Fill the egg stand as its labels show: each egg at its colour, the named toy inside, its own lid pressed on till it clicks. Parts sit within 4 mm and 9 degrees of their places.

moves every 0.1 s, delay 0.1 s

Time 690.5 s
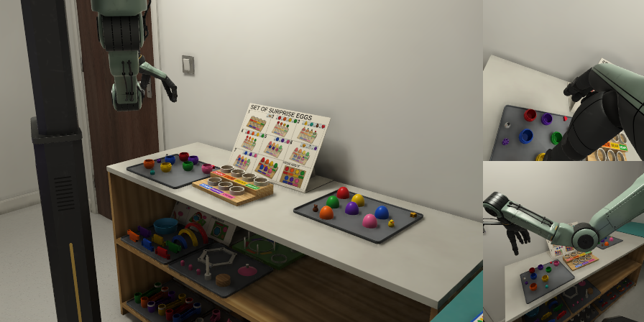C518 R407603777500600500593500538115t519487648i527625649m505626650r484626645e397582685

hold
Rm500498500
Ri497500500m500477498r500488501
Ri495500500m501448482r500451492
Ri493500499m502436455r502430465
Rm502455450r503442438
Rm502481465r503474446
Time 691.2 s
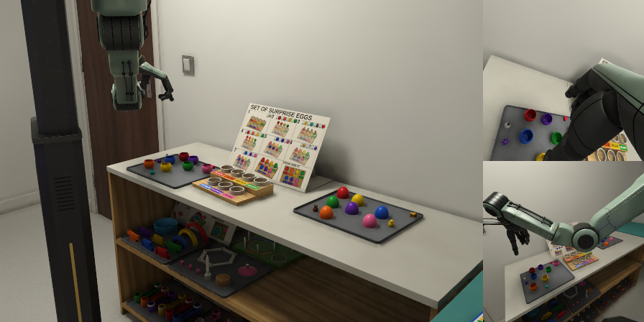C518 R407603777500600500593500538083t519487647i520622650m507557608r486553609e397582685

Rm501496487r501495471
Rm500498492r500500491
Rm500500494
Rm500500496 B502500495
B506500483
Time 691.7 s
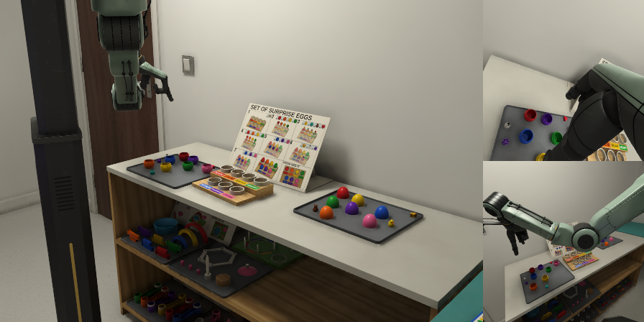C518 R408603777500600500593500537080t520487647i520621650m508553590r486549580e398582686

B511500468
R504500500 B514499458
B515499457
B513500465
B508500478
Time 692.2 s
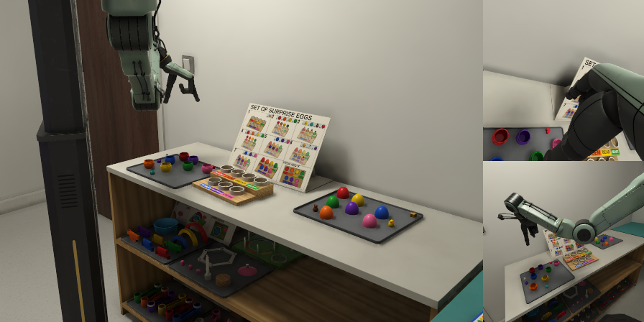C518 R440603776500600500597500524080t520487647i520621650m508553590r486549580e417583687

hold
R496500500
hold
hold
hold
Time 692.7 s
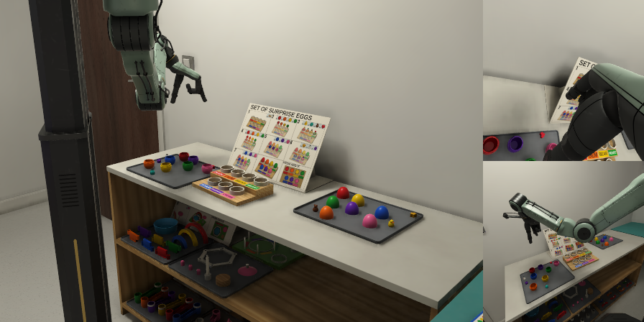C518 R442603775500600500597500523080t520487647i520621650m508553590r486549580e419583687

R499510502t500503501i500498500
R495521505500498500500t500506501i500495500
R493532508500493500500t500509501i500493500
R493540511500487500500t500510500i500495498
R493544511500484500500t500510500
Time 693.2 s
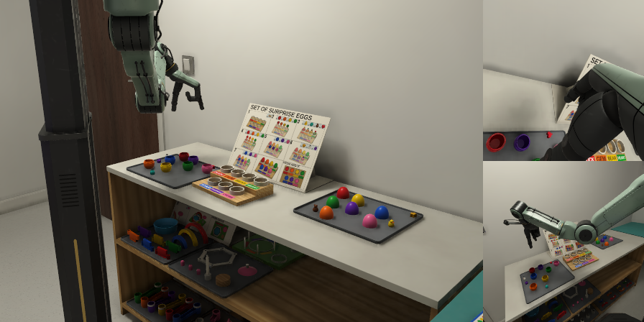C518 R440616779500600499594500533066t520497649i520610651m508553590r486549580e418586684

R493542511501483500500t500510500i500496499
R492540510501483500500t500510500i500493500
R492539510501483501500t500511500
R493539510501482501500t500504500i500494500
R493541510501482500500t500504500i500494500
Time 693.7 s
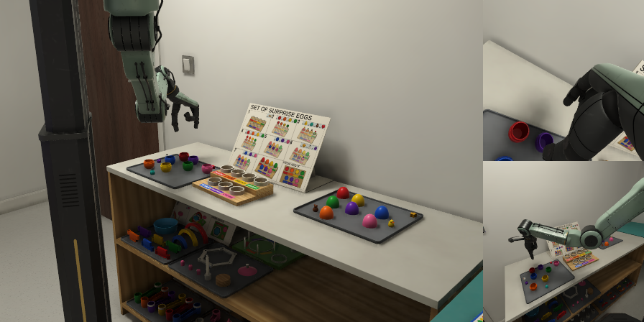C518 R436639785500600499579501562047t520511649i520602650m508553590r486549580e420593678

R493542511501483500500t500499500i500499500
R493542510501485500500t500513499i500488499m500500498r500500499
R494535508501489500500t500501500i500498500m500500499r500499500
R496525506501494501500t500504500i500496500r500499500
R498513504502497501500t500496500i500505500m500500501r500500501
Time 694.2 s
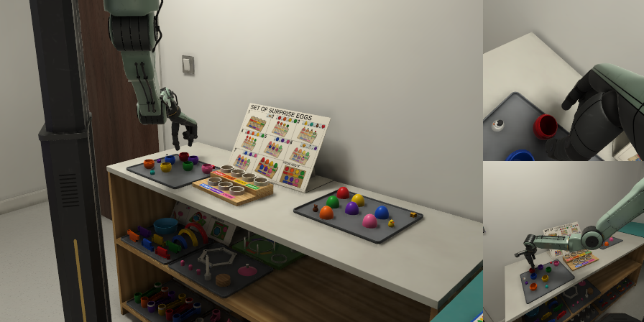C518 R432659790500600499562501578038t520516649i520595650m508553589r487548579e421592678

hold
hold
R501499500500500500500
hold
R500500500
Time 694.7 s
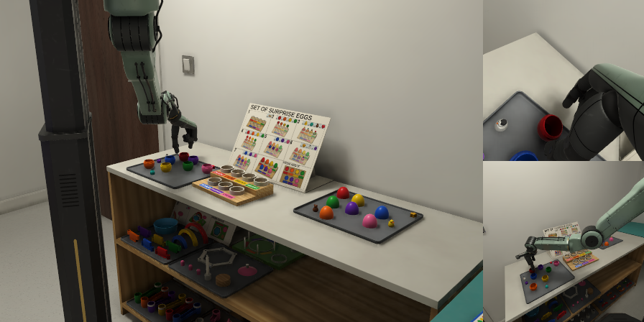C518 R432660790500600500561500579042t520514648i520598649m508553590r486548580e421592678

R499502499t500503500i500498500
R499510500t500506500i500495500
R499518500
R500516501t500505500i500495500
R500510501i500496500
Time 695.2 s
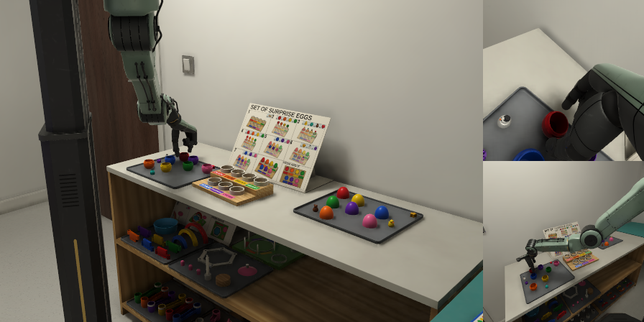C518 R432666791500600500561500579033t520520648i520593649m508553590r486548580e421591680

R500504500t500503500i500496500
R500501499t500503500i500496500
Rt500503500i500496500
Rt500503500
Rt500504500i500497500
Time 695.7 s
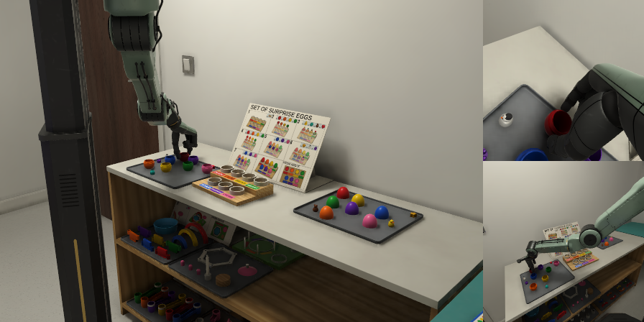C518 R432667791500600500561500579026t520525649i520587650m508553589r486548580e421591680

Ri500497500
Rt500501500i500499500
Rt500506499i500494499m500500498r500500497
Rt501511498i501489498m500500496r500500496
Rt501513498i501487498
R500498500t501514498i501487498m500500496r500500496
R500489499m500500496
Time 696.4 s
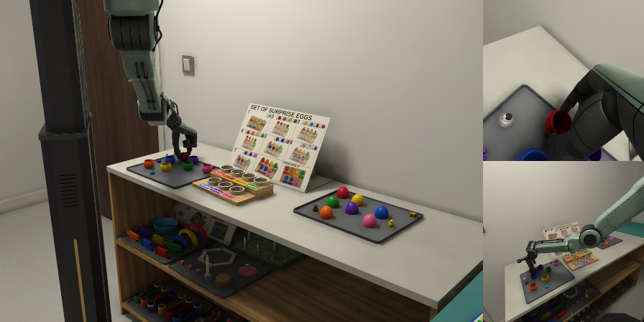C518 R432667791500600500561500579023t519527649i520586650m508553585r487548576e421591680

R502480497t501514497i502487497m500500496r500500497
R507474492m500500496r500501497
R511471487
R517476480m500500496r500501497
R525487470
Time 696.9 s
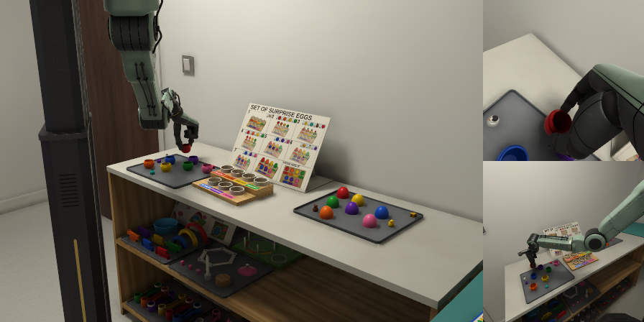C518 R436653785500600501561500579023t519527649i520585649m508553579r486550571e423599672

R531495463m500501497r500501497
R533497460
R534498460
R534499460r500501499
R533498461
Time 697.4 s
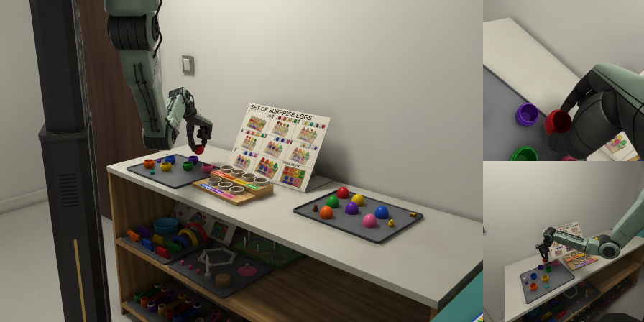C518 R454651763500600501561500579023t519527649i520585649m508554576r486551568e430611652

R533498461
R533498461
R533498461
R533498461
R532499462
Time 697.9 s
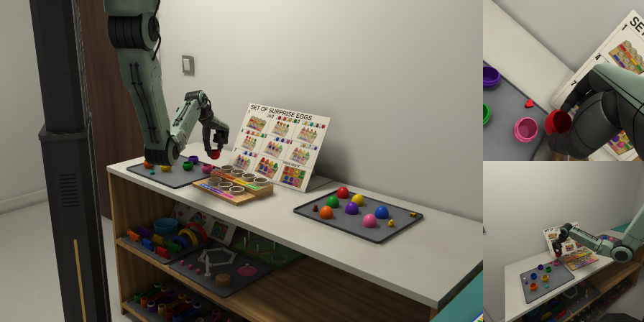C518 R472650741500600501561500579023t519527649i520585649m508554576r486551567e433618636

R527502467
R520507476
R512508485
R505504494
hold
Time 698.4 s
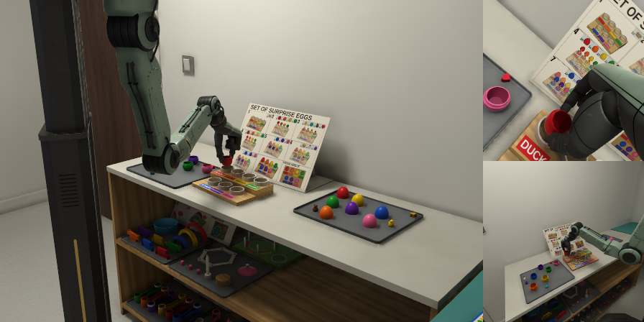C518 R482652730499600500561500579023t519527649i520585649m508554576r486551567e434620628

hold
hold
R501508500
R501515499
R501514499
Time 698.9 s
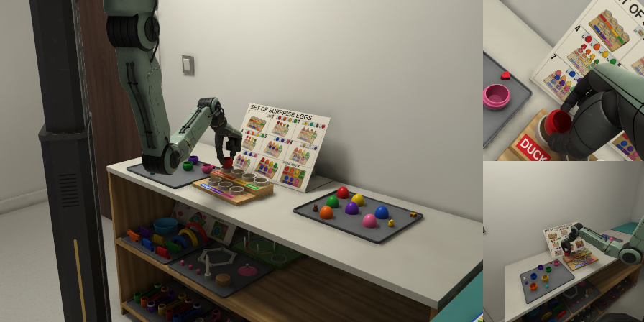C518 R482656730500600500561500579023t519527649i520585649m508554576r486551567e434620627

R500508500
R500503500
hold
hold
R500501500t501507499i501494499
Rt499500500i500499500
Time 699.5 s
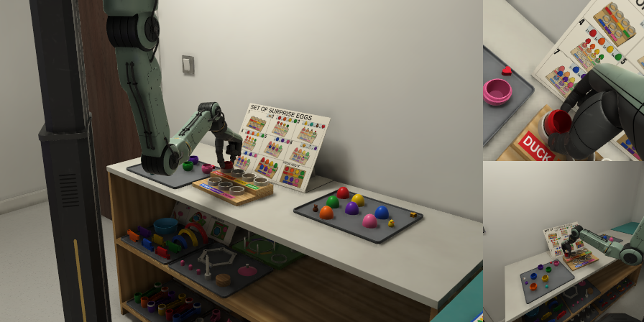C518 R482658730500600500561500579024t519527649i520585649m508554576r486551567e434620626

Rt500499500i500501500
hold
Rt500499500i500501500
Ri500501500
R500497500t500495500i500505500m500500501r500500501
R500493500t501491500i500509500m500499506r500498506
R500485500t501491500i500509500m500500507r500499506
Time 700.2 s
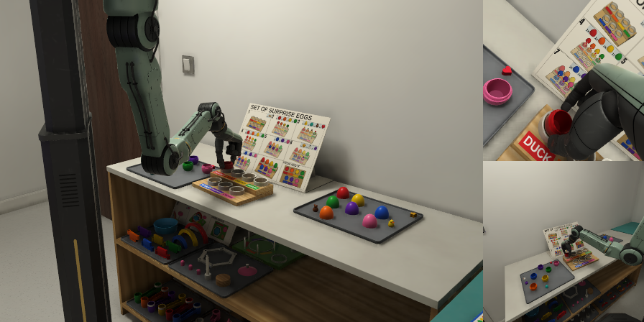C518 R482657730500600500561500579031t519522649i520591650m508554577r486551568e434620627

R498479501i500505500m500500507r500499506
R486482506m500500507r500499506
R472489512t500499500m500499506r500499505
R457497518500499500500r500499504
R448502522
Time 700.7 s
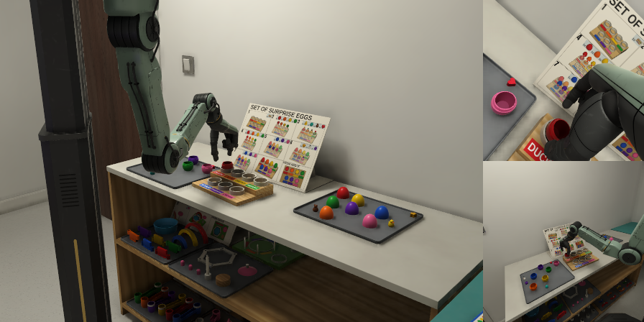C518 R474649733500600500561500579041t520515649i520597650m508553588r487549578e432620630

R444505523499498500500
R444506523
R445506523500498501500
R445506523501497501500
R444505524
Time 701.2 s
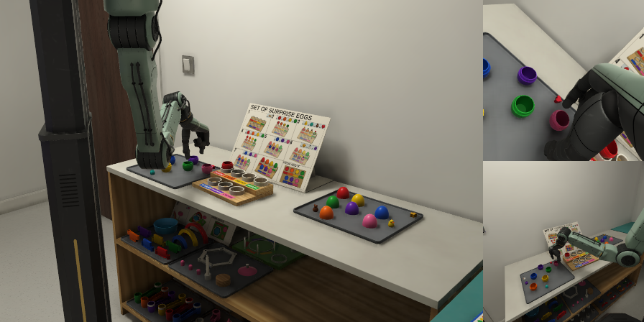C518 R443652746500600499558500581041t520514649i520597650m508552589r487548579e424618638

R444506523500498500500
R444506523500498500500
R445506523500498501500
R448507522500498501500
R452508520501498501500
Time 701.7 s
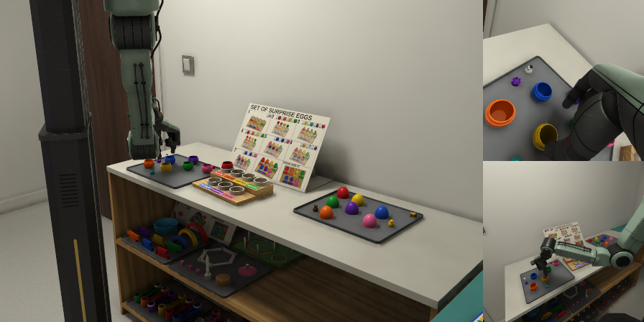C518 R412656760501600499555500583041t520514649i520597650m508552589r487548579e414612650

R463509516
R477510510
R490506504
R498502500
R500500500
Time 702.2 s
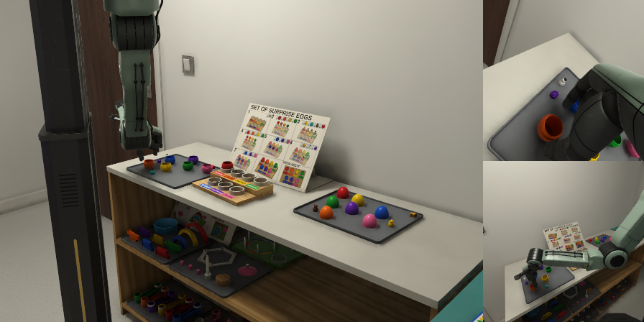C518 R397660766500600500554500584041t520514649i520597650m508552589r487548579e409609655

hold
R500501500t500502500i500498500
R501510500t500505500i500495500
R501519500
R500517500t500504500i500495500
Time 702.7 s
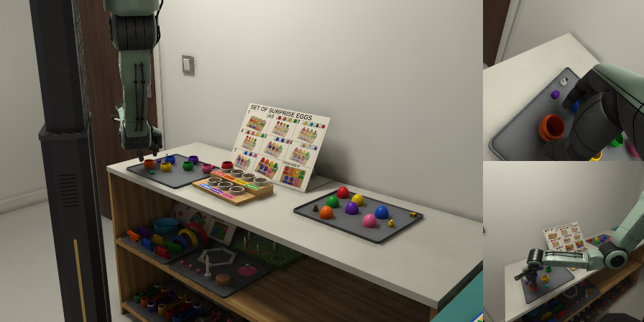C518 R397663766500600500554500584037t520517649i520594650m508552589r487548579e409609655

R499510500t500504500i500495500
Rt500504500
Rt500504500i500496500
Rt500504500i500496500
Rt500504500i500496500
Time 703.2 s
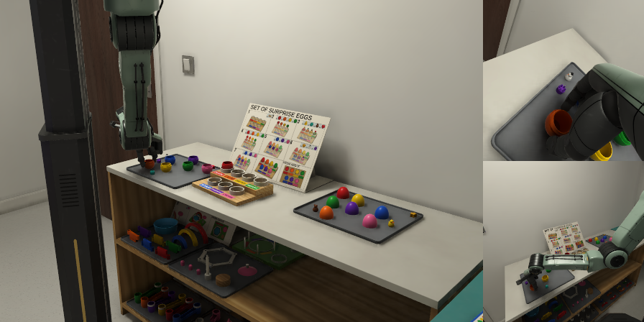C518 R397667766500600500554500584028t519523649i520588650m508552589r487548579e409609655

Rt500504500i500496500
Rt500502500i500498500
Rt500507499i500493499m500500498r500500498
Rt501513497i501488497m500500496r500500496
R501499500t501514497i502487497
R502489499t501515497i502486497m500500496r500500496
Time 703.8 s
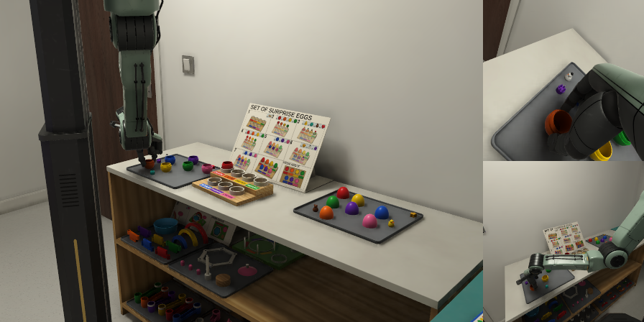C518 R397667766500600500554500584023t520526648i520585650m508552586r487548576e409609655

R504477497m500500496r500500497
R515467492m500500496r500500497
R528462486m500500496r500501497
R542468480
R552480475m500500496r500501497
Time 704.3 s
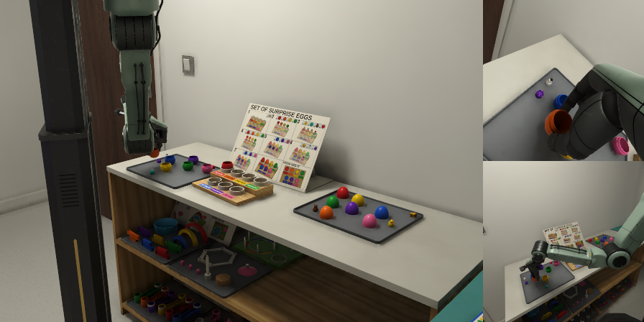C518 R409651760500600501554500584023t520526649i520585650m508553580r487549571e414613650

R556489472
R557494471m500501497r500501497
R557496471
R557497472
R557497472t500514497r500501499
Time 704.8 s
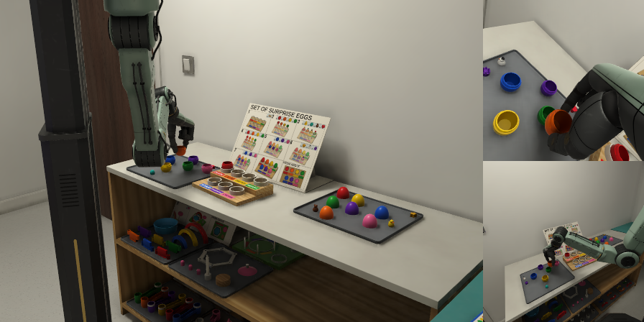C518 R440647744499600501554500584024t520526649i520585650m508554576r486550568e425619635

R557496472
R557496472
R557496472
R556496472
R556498472
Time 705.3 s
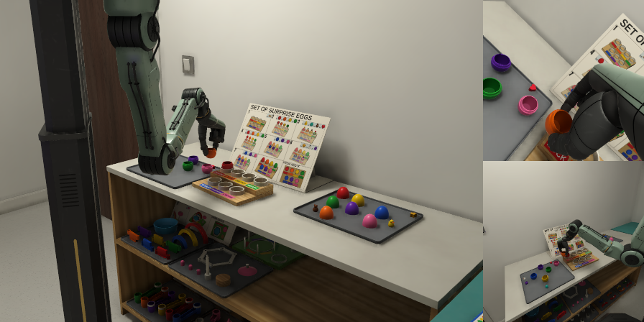C518 R472644728499600501554500584023t519527648i520585650m508554576r486551567e432621626

R553505473
R547513476
R532519484
R516520492
R505513497
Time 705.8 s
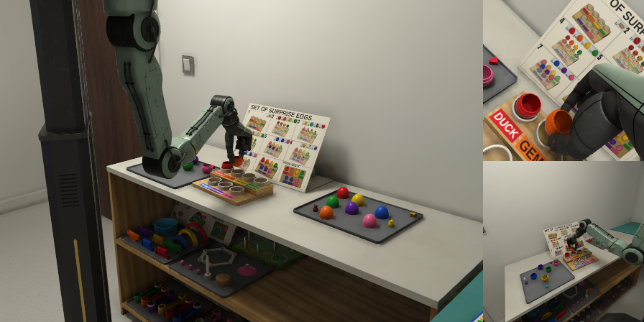C518 R493652717499600500554500584023t519527648i520585650m508554576r486551567e435621622

R500505500
hold
hold
R499507499
R498514498
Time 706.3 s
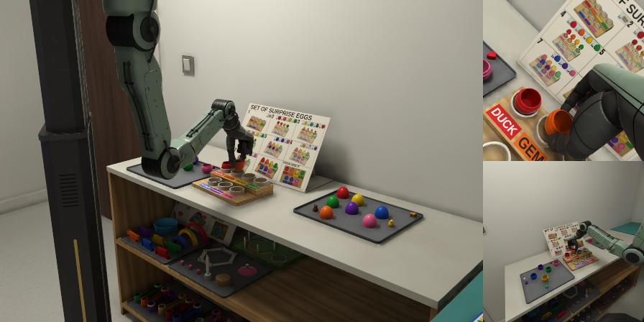C518 R493654717500600500554500584023t519527648i520585650m508554576r486551567e435621621

R498512498
R499507499
R500503500
hold
hold
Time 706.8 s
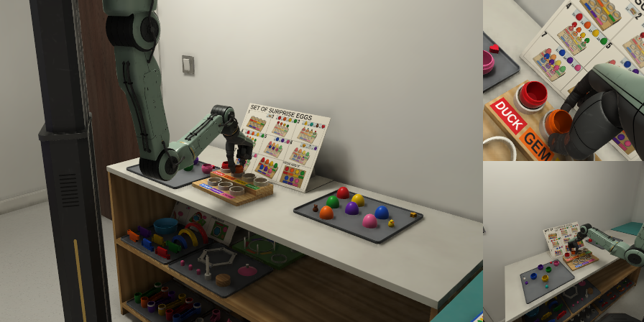C518 R492658717500600500554500584023t519527648i520585650m508554576r486551567e434622620

hold
R500500500t500507499i501493499
R500501500t499500500i500499500
Rt500499500i500501500
hold
Rt501500500i500501500
R500499500t500499500i500501500
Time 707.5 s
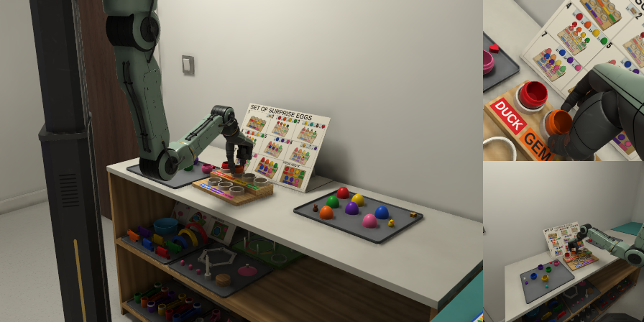C518 R492658717500600500554500584026t519525649i519587650m508554576r486551567e434622619

R500497500t500495500i500505500m500500501r500500501
R500493500t500491500i500509500m500499506r500498506
R500485500t500491500i500509500m500500507r500497508
R498479501m500500507r500497508
R486482507m500500507r500499506
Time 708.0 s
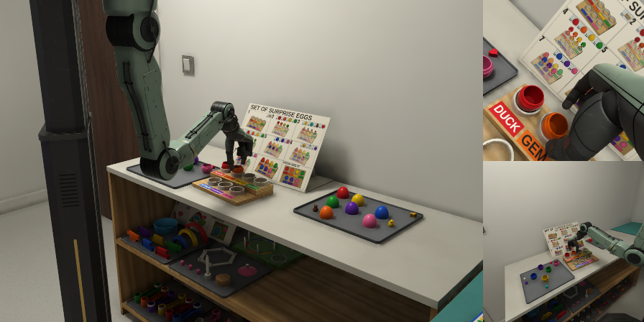C518 R492652717500600500554500584041t519515649i519597650m508553583r487548575e434621621

R471490514m500499506r500500504
R460497520
R454503523m500500502r500500502
R452505523
R452506523
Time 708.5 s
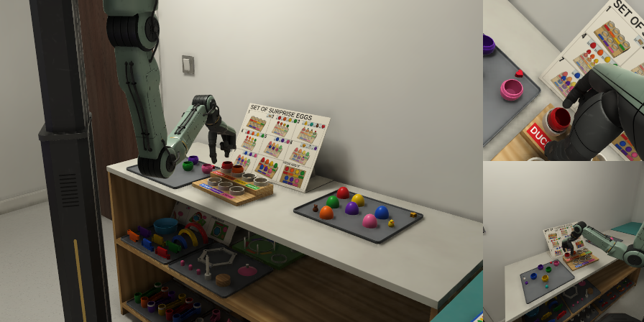C518 R470651728500600500554500584042t519514649i519598650m508552589r487548580e430621623

R453506523
R453506523
R453505523
R453505523
R453506523
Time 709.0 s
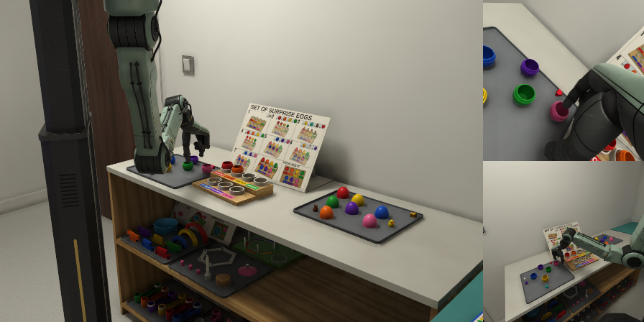C518 R444654741500600500554500584042t519514649i519598650m508552589r487548580e426620630

R453506523
R453507523
R455509522
R465510517
R477510511
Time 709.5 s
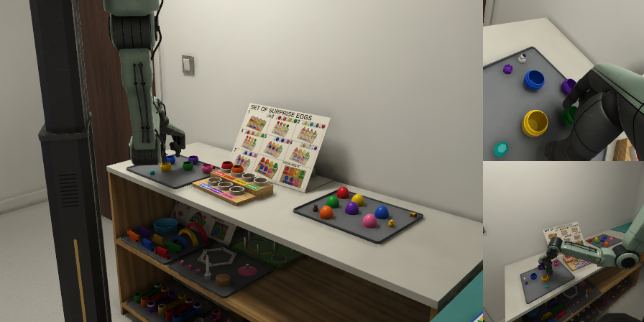C518 R420659753500600500554500584042t519514649i519598650m508552589r487548580e419617641

R489506505
R497502501
hold
hold
R500510500t500502500i500498500
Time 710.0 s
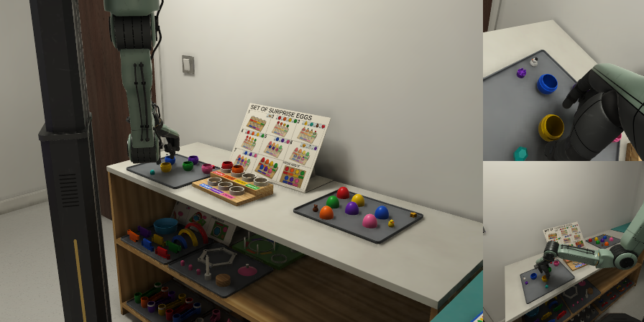C518 R417660754500600500554500584042t519514649i519598650m508552589r487548580e418616642

R500519500t500505500i500495500
R500517499
R500510499t500505500i500495500
R500504500t500504500i500495500
Rt500504500i500495500
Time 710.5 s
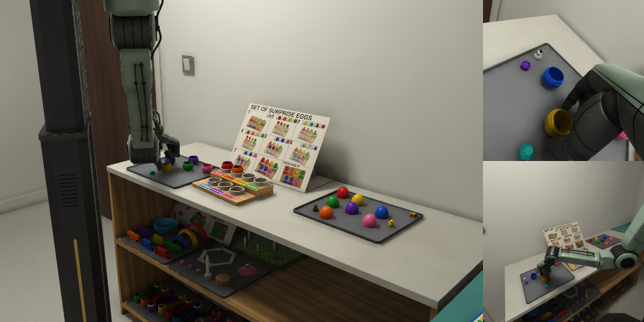C518 R417667754500600500554500584032t519520649i519591650m508552589r487548580e418616641

Rt500504500i500495500
Rt500504500i500495500
Rt500504500i500495500
Rt501500500i500499500
Rt501504499i501496499m500500499r500500499
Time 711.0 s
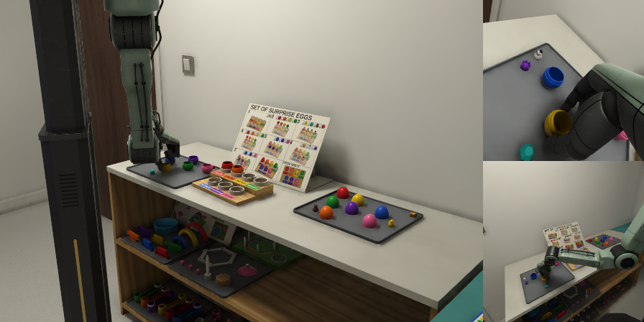C518 R417667754500600500554500584026t519524649i520586650m508552589r487548580e418616641

Rt501510498i501491498m500500496r500500497
R501499499t501514497i502487497r500500496
R505490497m500500496r500500496
R512481493t501513498i502486498m500500496r500500496
R527476485t500513498m500500496r500500497
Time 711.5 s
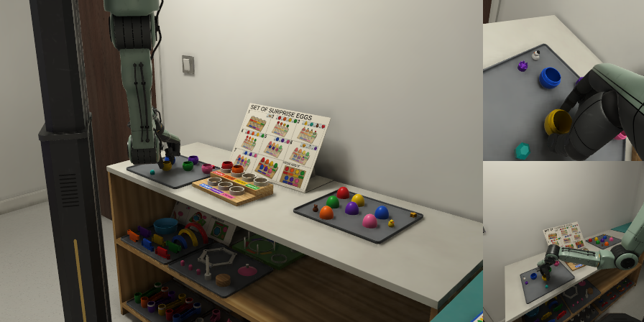C518 R419663753500600500554500584023t520526648i520585650m508553584r487548575e419617640

R543476476m500500496r500501497
R551480471m500500496r500501497
R555484469
R556486469m500500497r500501497
R556486469
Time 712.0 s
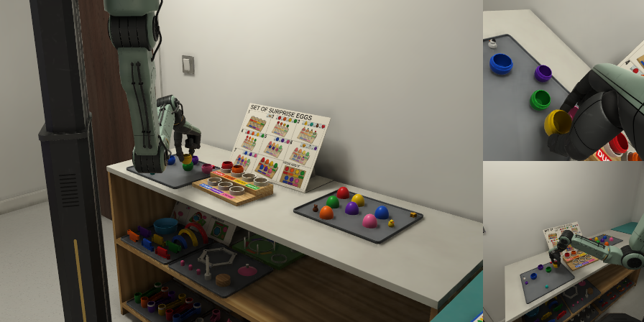C518 R447652737499600501554500584024t519526648i520584650m508553578r487549570e426621627

R556486469m500501498r500501498
R556486469
R556486468499500499500m500501499r500502499
R555486469
R556488469
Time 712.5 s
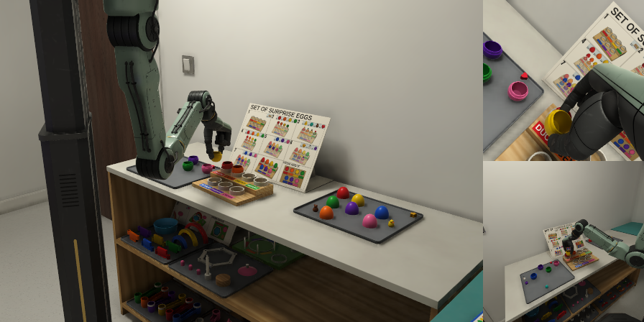C518 R478644719499600500554500584024t519526648i520584650m508554576r486552568e431622621

R556491469
R552503471
R545517475
R528525484
R511525494
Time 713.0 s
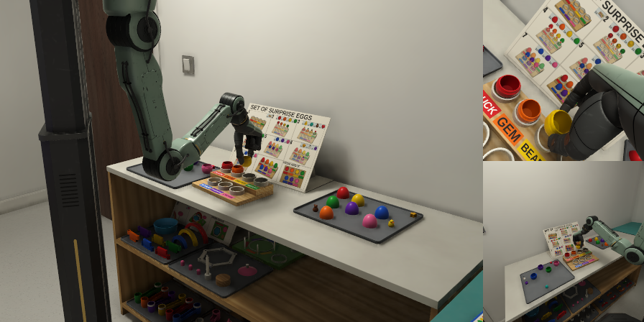C518 R503649705499600500554500584024t519526648i520584650m508554576r486552568e436622618

R502516499
R500505500
hold
hold
R500508499
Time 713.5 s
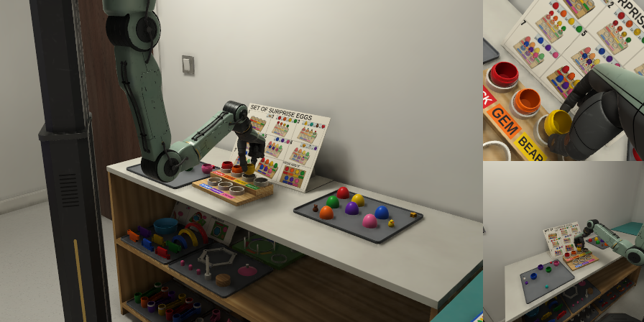C518 R504653705500600500554500584024t519526648i520584650m508554576r486552568e435622617

R500515499
R500513499
R500508500
hold
R500501500
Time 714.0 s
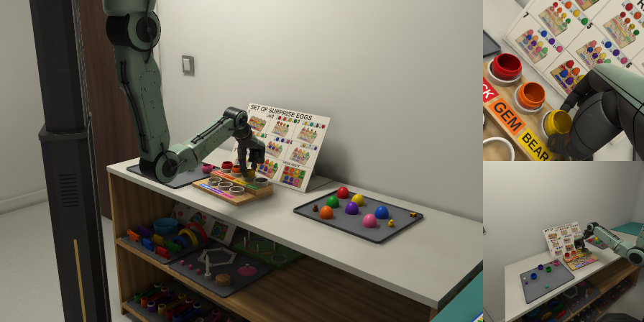C518 R504658705500600500554500584024t519526648i520584650m508554576r486552568e434622616

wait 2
Rt501510499i501490498
R500500500t500503499i500497499
Rt500499500i500501500
hold
Ri500501500
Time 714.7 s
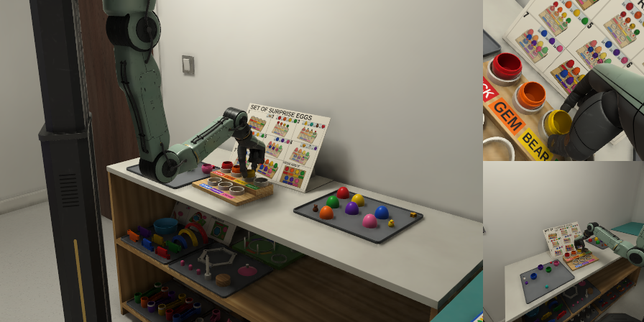C518 R504658705500600500554500584027t519524648i520586650m508554576r486552568e434622616

Rt500499500
R500497500t500497500i500503500
R500493500t500493500i500508500m500499504r500498503
R500485500t500491500i500510500m500499507r500499506
R499479501i500508500m500500507r500499506
R489478509t501497500m500500507r500499507
